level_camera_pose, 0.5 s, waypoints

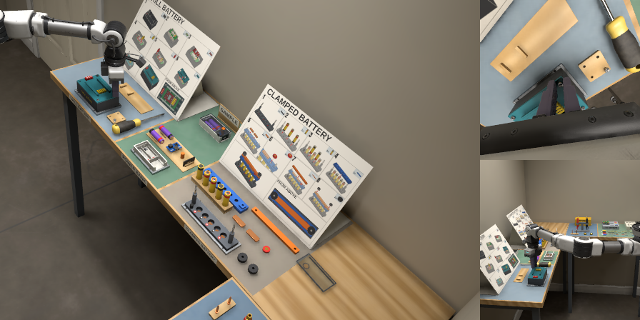R -251 1048 1347, 0 100 0, 26 0 -97, 13. Base. Camera 1111, 12 69 72, 99 -17 0
R437762587500600500526500403013 B500500500

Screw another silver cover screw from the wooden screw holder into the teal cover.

R437760587500600500578500437013
